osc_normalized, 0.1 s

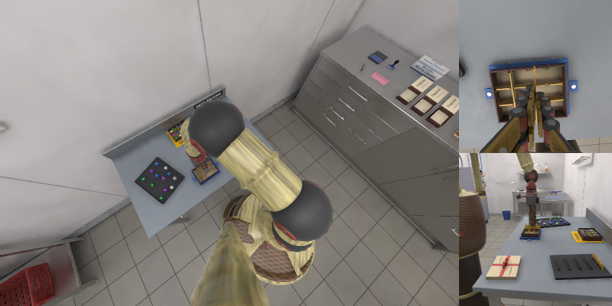R 251 422 82, 1 -1 -100, 73 -68 1, 1. Base. Camera 28 212 999, 35 8 -93, 24 -97 0

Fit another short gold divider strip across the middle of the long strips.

[-0.023, -0.001, -0.019, -0.004, 0.002, 0.020, 1.00, 0.000, 0.000, 0.000]
